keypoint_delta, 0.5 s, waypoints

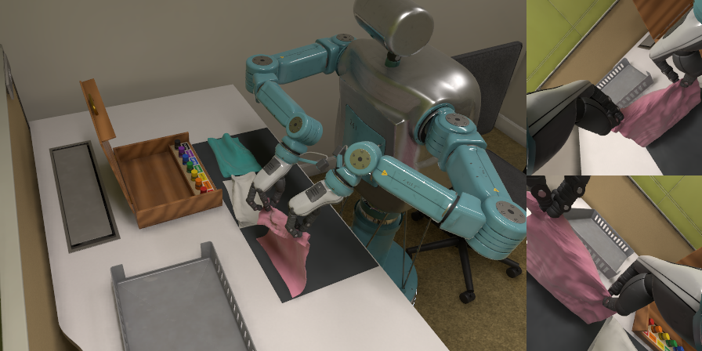R 52 806 821, 2 100 -3, -87 0 -50, 6, tips 15 32 124, 18 46 124, 4 62 124. L 125 745 694, -2 100 2, 93 1 36, 0, tips 12 -46 121, 21 -48 124, 4 -54 124. Base. Camera 955, 3 65 76, 100 -5 0

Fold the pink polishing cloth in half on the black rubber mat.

R513517506498499499510500505t501513496i502491496m500500500 L514519507505499501505499501t506479489i498515492m500508496 B500500500
